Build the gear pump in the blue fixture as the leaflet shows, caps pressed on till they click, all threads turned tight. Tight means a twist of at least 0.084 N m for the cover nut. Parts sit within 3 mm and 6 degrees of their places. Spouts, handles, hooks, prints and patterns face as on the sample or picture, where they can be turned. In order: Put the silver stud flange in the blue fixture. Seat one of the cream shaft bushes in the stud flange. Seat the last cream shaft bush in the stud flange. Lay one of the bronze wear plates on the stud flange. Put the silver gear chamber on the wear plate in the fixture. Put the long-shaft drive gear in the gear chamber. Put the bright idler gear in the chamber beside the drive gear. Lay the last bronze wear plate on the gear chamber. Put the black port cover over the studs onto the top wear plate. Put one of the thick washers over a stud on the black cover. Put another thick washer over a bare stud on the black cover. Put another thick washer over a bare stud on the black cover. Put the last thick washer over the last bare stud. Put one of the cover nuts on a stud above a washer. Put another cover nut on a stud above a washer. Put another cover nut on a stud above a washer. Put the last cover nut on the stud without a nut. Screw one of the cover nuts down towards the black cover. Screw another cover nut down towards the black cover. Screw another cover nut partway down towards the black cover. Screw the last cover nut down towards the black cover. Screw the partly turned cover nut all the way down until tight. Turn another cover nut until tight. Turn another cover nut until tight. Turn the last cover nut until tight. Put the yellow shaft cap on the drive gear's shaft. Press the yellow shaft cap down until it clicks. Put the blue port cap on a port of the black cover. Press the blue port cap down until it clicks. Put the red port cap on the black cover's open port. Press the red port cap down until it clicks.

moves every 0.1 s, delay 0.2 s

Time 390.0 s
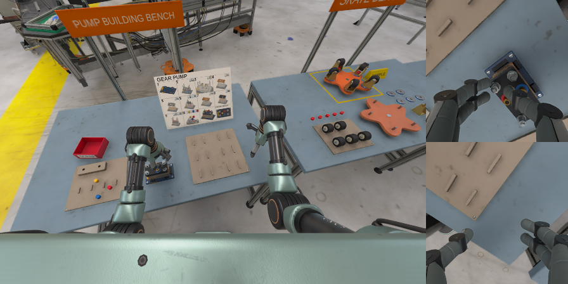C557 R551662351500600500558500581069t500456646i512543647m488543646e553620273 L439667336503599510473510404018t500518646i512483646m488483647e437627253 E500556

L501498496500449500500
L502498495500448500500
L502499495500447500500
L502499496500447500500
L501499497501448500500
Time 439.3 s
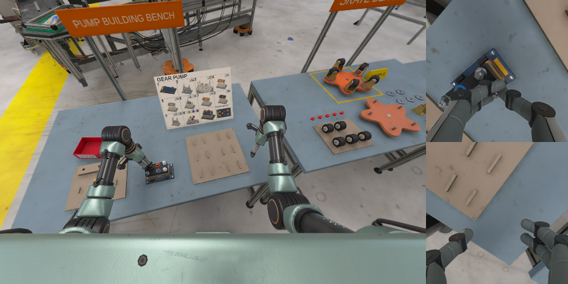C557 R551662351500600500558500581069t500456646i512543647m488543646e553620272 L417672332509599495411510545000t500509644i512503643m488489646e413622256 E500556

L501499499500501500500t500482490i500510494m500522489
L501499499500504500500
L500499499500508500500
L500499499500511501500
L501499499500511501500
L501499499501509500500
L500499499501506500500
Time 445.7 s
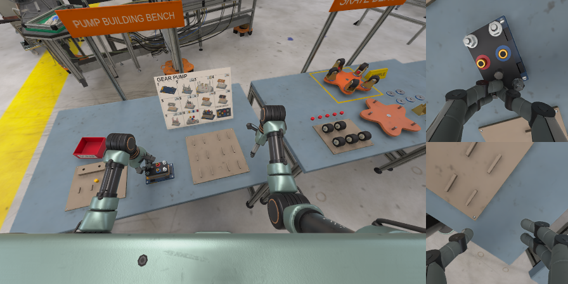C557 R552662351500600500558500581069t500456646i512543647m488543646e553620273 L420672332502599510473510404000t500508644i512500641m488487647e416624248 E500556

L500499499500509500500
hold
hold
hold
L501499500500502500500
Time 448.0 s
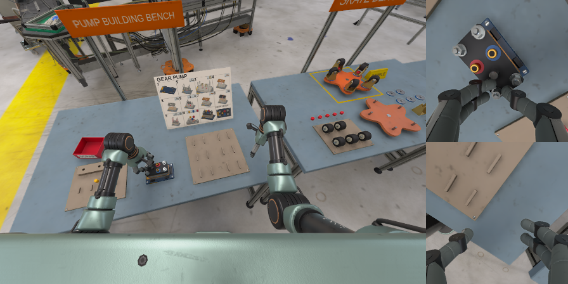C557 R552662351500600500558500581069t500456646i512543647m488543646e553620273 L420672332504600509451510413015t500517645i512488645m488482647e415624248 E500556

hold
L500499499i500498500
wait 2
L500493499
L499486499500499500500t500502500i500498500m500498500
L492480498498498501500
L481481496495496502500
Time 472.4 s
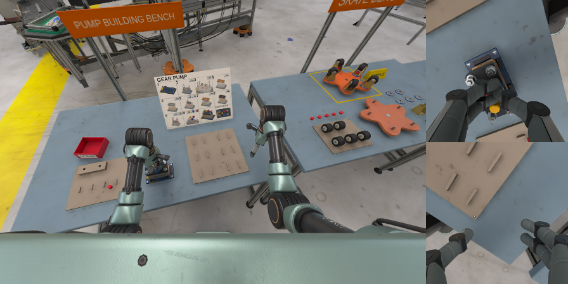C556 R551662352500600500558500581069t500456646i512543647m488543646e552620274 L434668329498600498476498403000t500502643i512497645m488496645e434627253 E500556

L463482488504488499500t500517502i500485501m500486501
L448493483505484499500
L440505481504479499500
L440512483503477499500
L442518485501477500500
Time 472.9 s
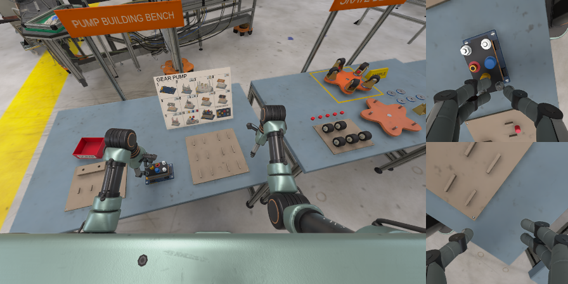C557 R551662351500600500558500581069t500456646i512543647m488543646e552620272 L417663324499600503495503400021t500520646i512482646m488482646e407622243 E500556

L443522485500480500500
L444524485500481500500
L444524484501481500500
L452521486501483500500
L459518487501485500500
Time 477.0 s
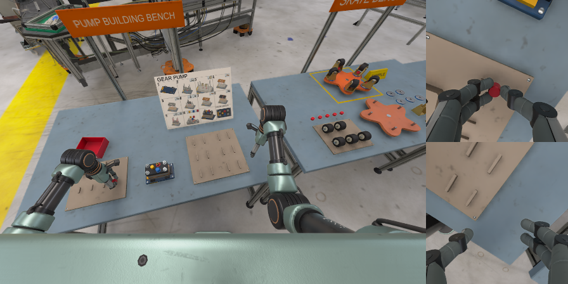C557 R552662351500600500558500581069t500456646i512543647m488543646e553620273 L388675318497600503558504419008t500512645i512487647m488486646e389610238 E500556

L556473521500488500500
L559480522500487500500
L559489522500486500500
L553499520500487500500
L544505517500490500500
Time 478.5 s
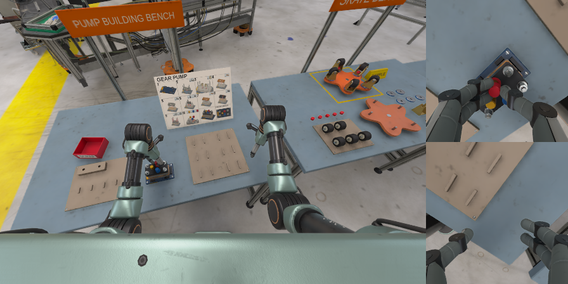C557 R551662351500600500558500581069t500456646i512543647m488543646e552620272 L431668335496600503583505445008t500512645i512487647m488486646e433626255 E500556

L500503498503500500500
L501504499502500500500
L500505500t500493497i500507497m500507498
Lt500497499i500502499m500502499
L500501499t500501500i500499500m500499500
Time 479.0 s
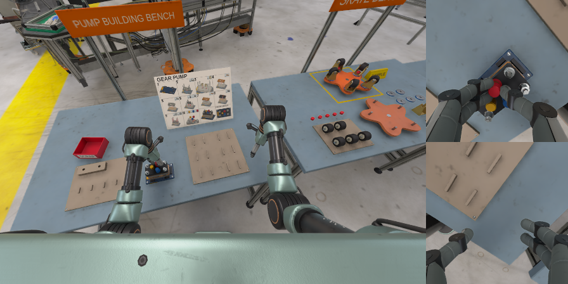C557 R551662351500600500558500581069t500456646i512543647m488543646e553620273 L431670336496600507583507445008t500512645i512487647m488486646e434627253 E500556

Lt500502500i500498500m500498500
Lt500503500i500497500m500497500
Lt500504500i500496500m500496500
Lt500505500i500496500m500495500
Lm500498500
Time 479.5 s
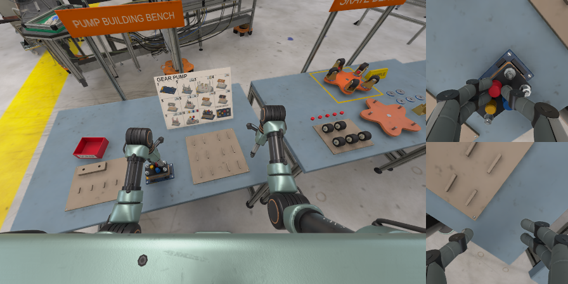C557 R551662351500600500558500581069t500456646i512543647m488543646e553620273 L431670335496600507583507445015t500516646i512484647m488483647e434627253 E500556

hold
Lm500501500
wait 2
L500495499i500501500
L500491499
L500488500499500499500
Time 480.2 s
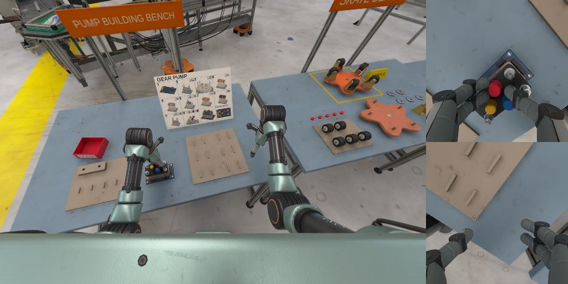C557 R551662351500600500558500581069t500456646i512543647m488543646e553620273 L431670335496600507583507445021t500520646i512481647m488482647e434627253 E500556

L500488501497500498500
L500492504496500497500
L499496504495500496500
L499498503495500496500
L499498502497500497500
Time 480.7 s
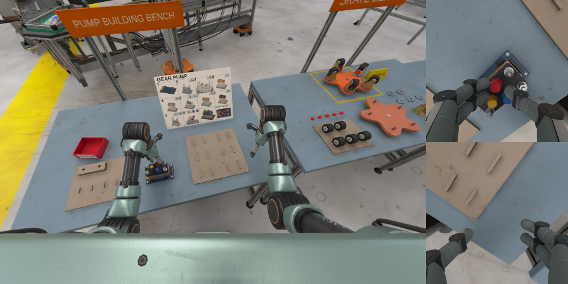C557 R551662351500600500558500581069t500456646i512543647m488543646e552620273 L431666337500600502583501444021t500520646i512482647m488482647e431625258 E500556

hold
hold
hold
Lt500494500i500506500m500505500
hold
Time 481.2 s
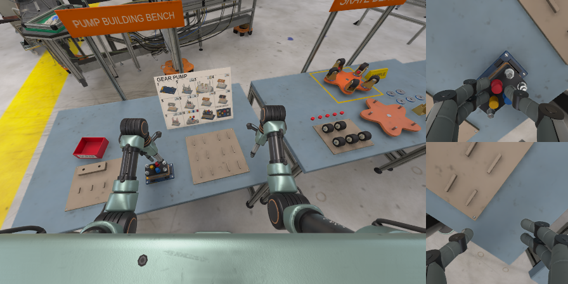C557 R551662351500600500558500581069t500456646i512543647m488543646e553620272 L431665337502600499583497444021t500520646i512482647m488482647e430625260 E500556

Lt500494500i500506500m500505500
Lt500494500i500506500m500505500
Lt500494500i500506500m500505500
Lt500494500i500506500m500505500
Lt500495500i500506500m500505500
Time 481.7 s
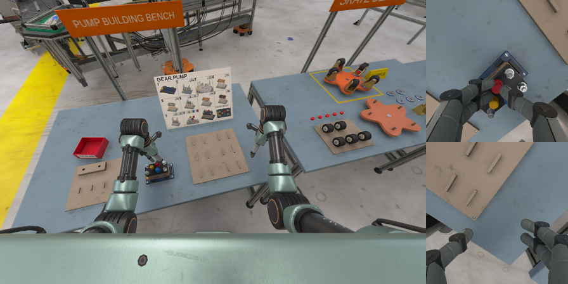C557 R551662351500600500558500581069t500456646i512543647m488543646e553620272 L431665337502600499583497444002t500510646i512491647m488489647e430625260 E500556

Lm500505500
L500500499t500498499i500502499m500501500
L500502499t500495498i500504498m500503499
L500504499t500492497i500506497m500505498
L500506499t500487494i500511495m500510496
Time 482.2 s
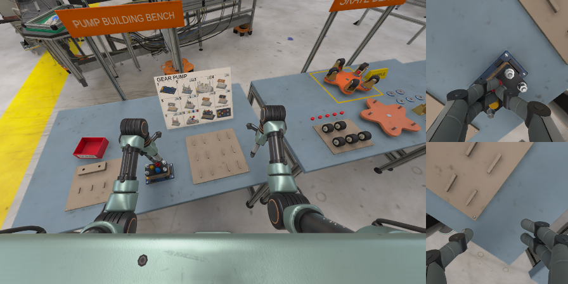C557 R551662351500600500558500581069t500456646i512543647m488543646e553620272 L431666337502600499583497444000t500505645i512496647m488494646e430625260 E500556

L501507499t500495498i500505498m500504499
L501509499t500500499i500501500m500499500
L500512498t500497499i500503499m500501500
L500515498t500492496i500508496m500506498
L500515499t500490495i500510495m500508497
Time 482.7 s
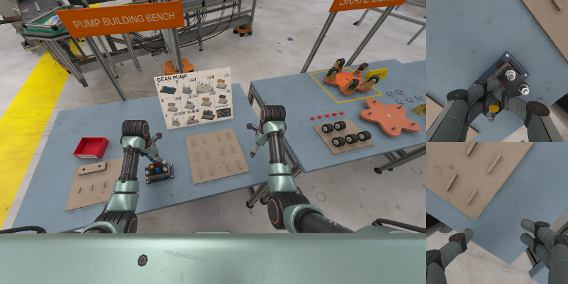C556 R551662351500600500558500581069t500456646i512543647m488543646e552620273 L431668338502600500583498444000t500503644i512496647m488495645e430625261 E500556

Li500510495
L500515499
hold
hold
L499514498
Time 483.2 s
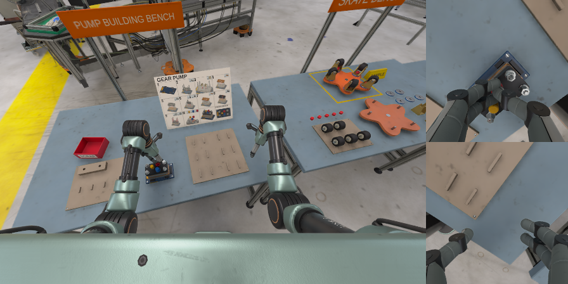C556 R551662352499600501558500581069t500456646i512543647m488543646e552620274 L431668339502600499583498444000t500502643i512497646m488496644e430625262 E500556

L496514497 B500499497
L491514494499498499500 B501498493
L486514491499497500500 B501497489
L483514489499497500500 B501497485
L479514487499496500500 B501496481
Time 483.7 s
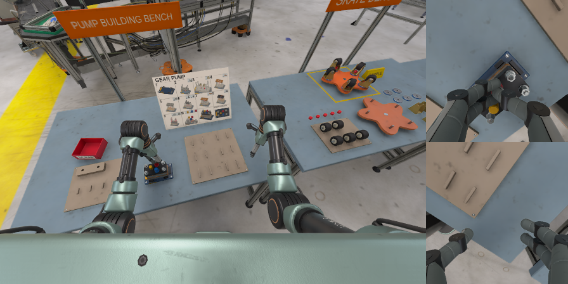C556 R551662352500600501558500581069t500456646i512543647m488543646e552620274 L428668338502600499584498446000t500501642i512497646m488497644e427625261 E500556

L477514486500496499500 B501495479
L476514485500496499500 B501494479
L476514484499495499500 B501495479
L477514484499495500500 B501495479
L480514485499496500500 B501496482
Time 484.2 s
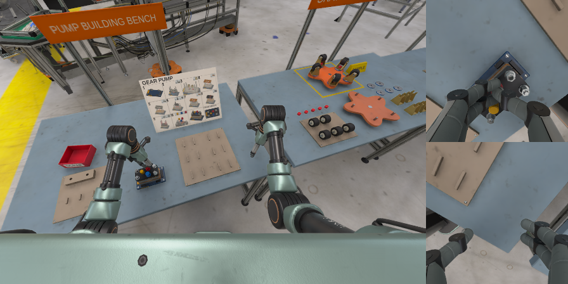C556 R551662352499600501558500581069t500456646i512543647m488543646e551620275 L416668331502600499588498453000t500501642i512497646m488497644e414623253 E500556

L483514487500497499500 B501496485
L488514490499497499500 B501497489
L491514493499498499500 B501498493
L496514496
hold
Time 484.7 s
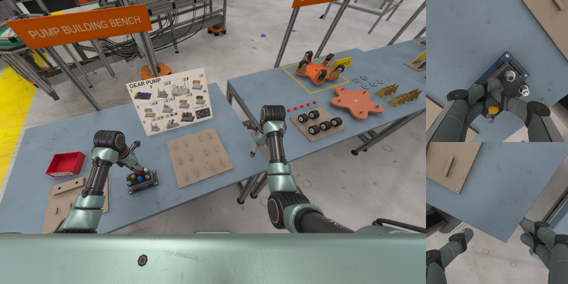C556 R551662352499600501558500581069t500456646i512543647m488543646e552620274 L410668327502600499590498456000t500501642i512497646m488497644e406621250 E500556

hold
L497502500t500493497i500508496m500505499
L497501499t500499500i500503498m500501500
L498492496t500513502i500489500m500489502
L500480490t500526502i500482500m500480502
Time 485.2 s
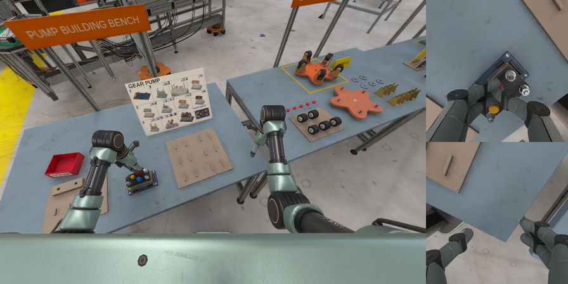C557 R551662351500600500558500581069t500456646i512543647m488543646e553620273 L410668326502600498590497457000t500503643i512497646m488496645e406621248 E500556

L502467484t500524502i500477501m500474502
L503463480t500522501i500477501m500478501
L503470484t500512500
L502481490
L501491495i500497500
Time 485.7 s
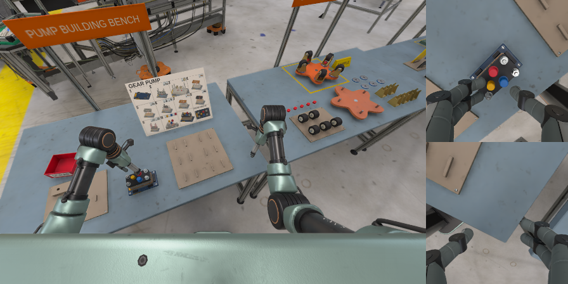C556 R551662351500600500558500581069t500456646i512543647m488543646e553620273 L411654319502600499590498457047t500533645i512469647m488468647e397616244 E500556

hold
L501499499
hold
hold
hold
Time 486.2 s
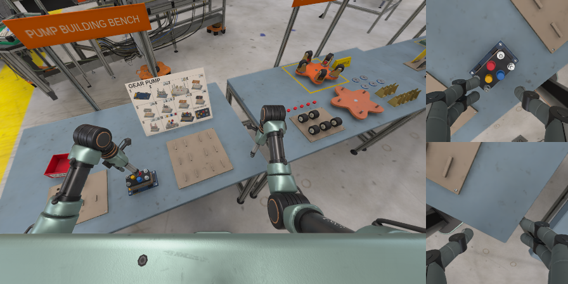C557 R552662351500600500558500581069t500456646i512543647m488543646e553620273 L411652318502600499590497457050t500534645i512467647m488467647e395615244 E500556

hold
hold
hold
hold
hold
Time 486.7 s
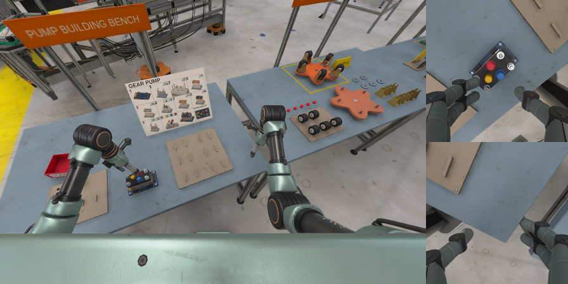C557 R552662351500600500558500581069t500456646i512543647m488543646e553620273 L411652318502600499590497457050t500534645i512467647m488467647e395615244 E500556

hold
hold
hold
hold
hold
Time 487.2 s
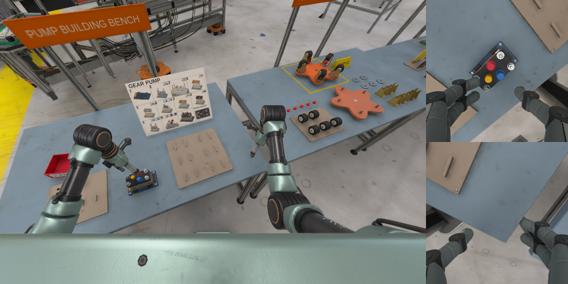C557 R552662351500600500558500581069t500456646i512543647m488543646e553620273 L411652318502600499590497457050t500534645i512467647m488467647e395615244 E500556

done
